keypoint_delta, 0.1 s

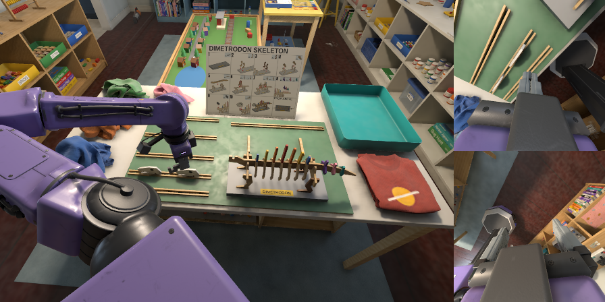R 654 297 -247, 0 100 0, 68 0 -74, 94. L -132 530 390, 0 100 1, 39 1 -92, 5. Base. Head 47 50. Camera 676, 0 77 64, 100 0 0

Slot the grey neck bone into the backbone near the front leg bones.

R500500500 L517469512501499507498499494 B500500500 E500500
